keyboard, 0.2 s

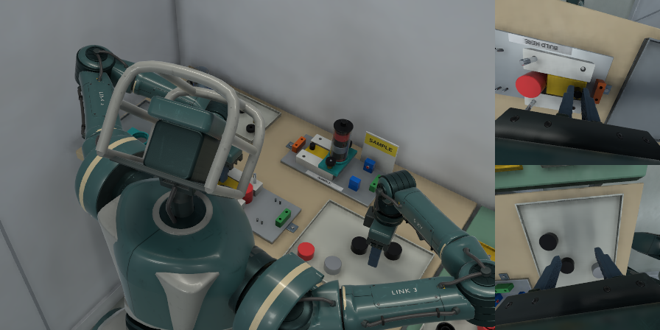R 305 1112 801, -1 100 -1, -46 -1 -89, 63. L -59 1143 1054, 0 100 1, -80 -1 60, 15. Base. Camera 1192, 1 72 69, 100 -1 0

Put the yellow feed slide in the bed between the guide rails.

L> f4 x7
